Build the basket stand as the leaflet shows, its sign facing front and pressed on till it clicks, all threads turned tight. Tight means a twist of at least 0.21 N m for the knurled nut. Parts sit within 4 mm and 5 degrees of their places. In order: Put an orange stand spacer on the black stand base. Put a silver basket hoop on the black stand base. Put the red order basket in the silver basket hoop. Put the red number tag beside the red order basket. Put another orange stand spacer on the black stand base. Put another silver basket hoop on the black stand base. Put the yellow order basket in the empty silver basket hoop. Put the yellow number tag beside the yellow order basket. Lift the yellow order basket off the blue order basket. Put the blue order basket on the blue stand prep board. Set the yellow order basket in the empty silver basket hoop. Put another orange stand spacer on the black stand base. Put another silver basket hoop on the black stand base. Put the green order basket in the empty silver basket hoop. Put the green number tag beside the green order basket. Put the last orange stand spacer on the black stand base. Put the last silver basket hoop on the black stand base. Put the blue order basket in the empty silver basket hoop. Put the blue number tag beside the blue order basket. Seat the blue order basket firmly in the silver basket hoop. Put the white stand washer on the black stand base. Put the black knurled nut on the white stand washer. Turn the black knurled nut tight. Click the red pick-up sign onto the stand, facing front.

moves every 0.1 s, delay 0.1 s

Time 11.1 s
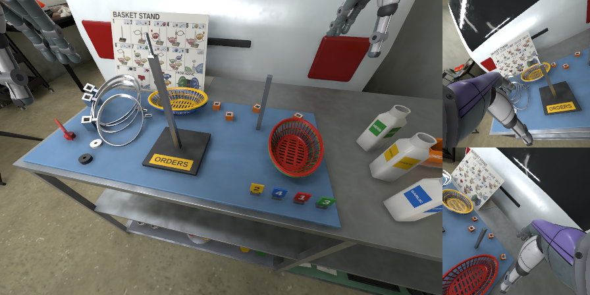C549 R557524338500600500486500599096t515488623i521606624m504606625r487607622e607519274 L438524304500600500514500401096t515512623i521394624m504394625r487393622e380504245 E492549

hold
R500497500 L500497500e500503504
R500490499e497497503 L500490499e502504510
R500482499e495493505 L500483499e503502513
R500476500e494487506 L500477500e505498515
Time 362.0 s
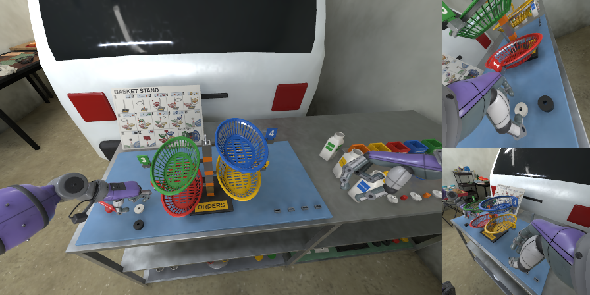C544 R571582299455587478457500590017t515531624i524563625m506563625r490540566e620538217 L420640321500600500419500441029t516483607i516423607m506456574r490460566e381563244 E494544

hold
L500506500
L500512501
L501516501
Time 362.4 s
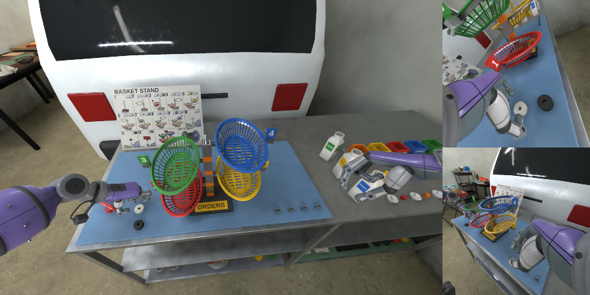C544 R571582299455586478457500590017t515531624i524563625m506563625r490540566e620538217 L420642321500600500419500441029t516483607i516423607m506456574r490460566e381564244 E494544

L500517500
L500514500
L500508500
L500503500
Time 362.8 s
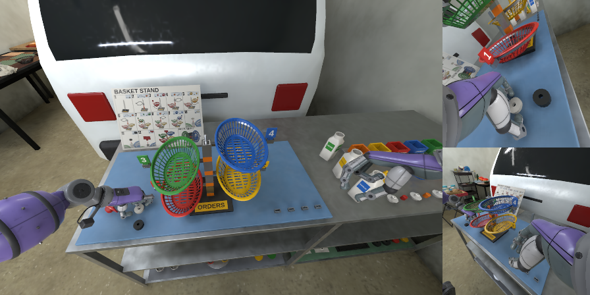C544 R571582299455586478457500590017t515531624i524563625m506563625r490540566e620538217 L420648321500600500419500442029t516483607i516423607m506456574r490460566e383567245 E494544

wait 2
Lt500495500i500505501
hold
Lt501495500
Lt501497500i501505500
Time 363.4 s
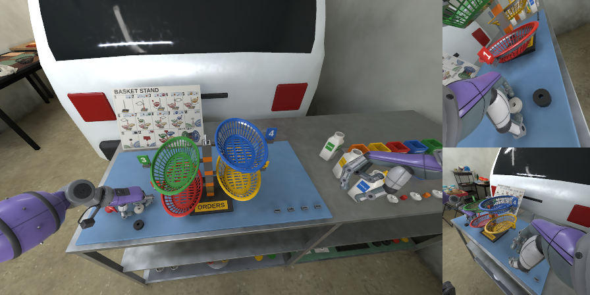C544 R571582299455586478457500590017t515531624i524563625m506563625r490540566e620538217 L420648321500600500419500441025t516480607i516425608m506456574r490460566e384568245 E494544

L499502499i501505500
Li501505500
Lt500499500i500505500
Lt500497500i500505500
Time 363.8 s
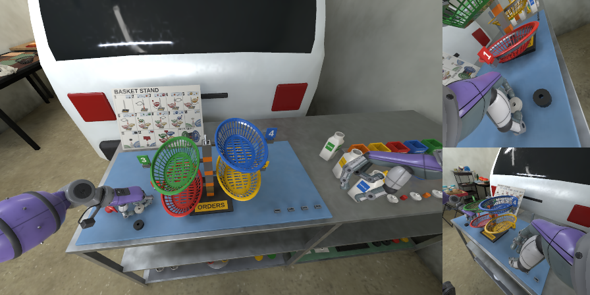C544 R571582299455586478456500590017t515531624i524563625m506563625r490540566e620538217 L420648321500600500419500441019t517477607i517430608m506456574r490460566e384568245 E494544

Lt500500499i500501500
Lt500499499i500502499m500500499r500500499
Lt500496498i501504498m500500497r500500497
Lt500494499i501506498
L500499499m500500497r500500497
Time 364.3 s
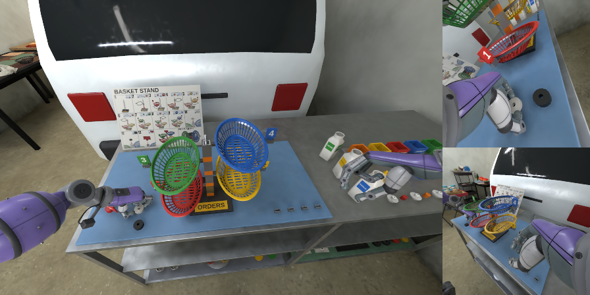C544 R571582299455586478456500590017t515531624i524563625m506563625r490540566e620538217 L420648321500600500419500441018t517476606i517431607m506456573r490460565e384568245 E494544

L500494499i501507499m500500497r500500497
L500487500t501494498m500500497
L500480501m500500497r500500497
L500479501m500500497r500499497
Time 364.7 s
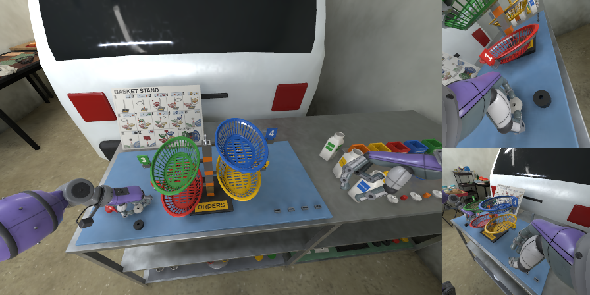C544 R571582299455586478456500590017t515531624i524563625m506563625r490540566e620538217 L420646321500600500419500441017t517476607i517432608m506456569r490460561e383566244 E494544

L500485500
L500491500i501507497m500500497r500499497
hold
Lm500500497r500499498
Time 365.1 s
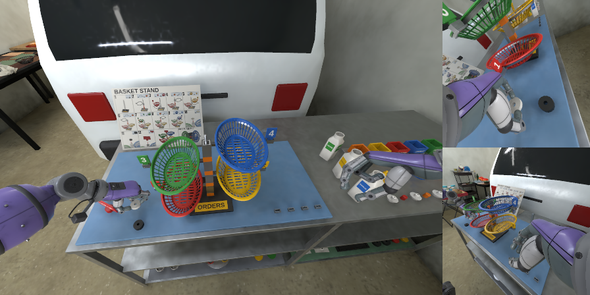C544 R571582299455586478457500590017t515531624i524563625m506563625r490540566e620538217 L420639321500600500419500441017t517476607i517432608m506456566r490459558e380563243 E494544

L500500500
hold
L500494499m500499499r500499500e497493500
L501485497500498501500
L502472494500496502500
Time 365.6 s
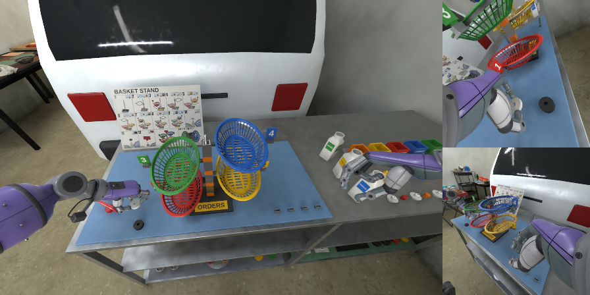C544 R571582299455586478457500590017t515531624i524563625m506563625r490540566e620538217 L420638321500600500419500441017t517476607i517432608m506456563r490458556e380562244 E494544

L503459490499495502500
L504451489499494502500
L504449489499494503500
L506450491499494503500
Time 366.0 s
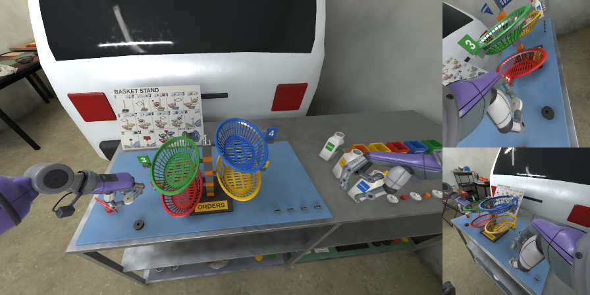C544 R571582299455586478456500590017t515531624i524563625m506563625r490540566e620538217 L421624318497600499423497437018t517476607i517432608m506455563r490457556e375553239 E494544

L508453493499495502500
L512456496499496502500
L516458500500496502500
L521461504500496502500
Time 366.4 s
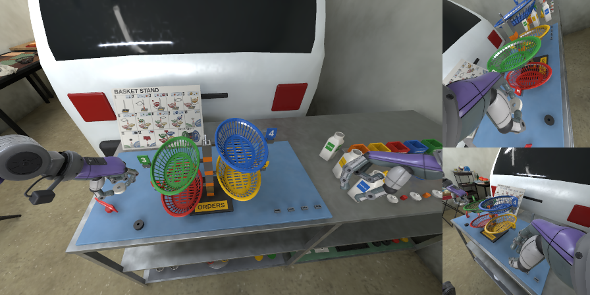C544 R571582299455586478456500590017t515531624i524563625m506563625r490540566e620538217 L424603314493600499429494430018t517476607i517432608m506455563r490457556e372545236 E494544

L525462507501497501500
L529465511502498501500e508498528
L533468514502499501500
L536470517502499501500
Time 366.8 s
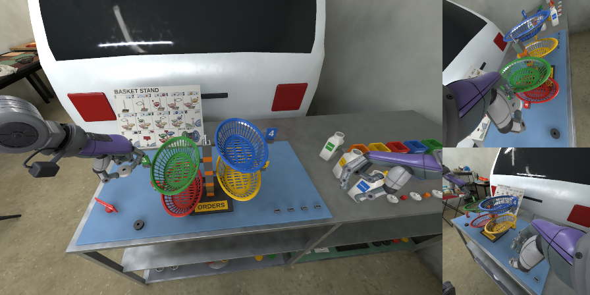C544 R571582299455587478456500590017t515531624i524563625m506563625r490540566e620538217 L435584317490600500433493426018t517476607i517432608m506455563r490457556e374544244 E494544

L538471518502499501500
L539473519502499501500
L539476518502498501500
L541480517502495499500
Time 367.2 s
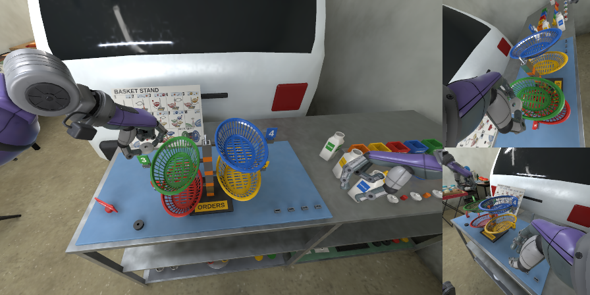C544 R571582299455587478456500590017t515531624i524563625m506563625r490540566e620538217 L449572323489599502434494425018t517476607i517432608m506455563r490457556e383544262 E494544

L542485517502492498500
L543491516501489497500e532495532
L544496514500487495500e533497528
L541503512500487494500e532502524
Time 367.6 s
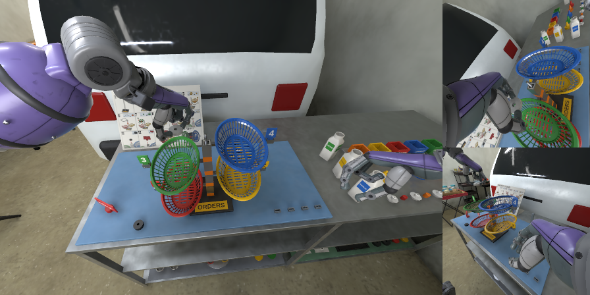C544 R571582299455587478456500590017t515531624i524563625m506563625r490540566e620538217 L470564332491600503443497418018t517476607i517432608m506455563r490457556e397542278 E494544

L533510510500488495500e527506517
L522511507500492497500
L509505502500497499500
hold
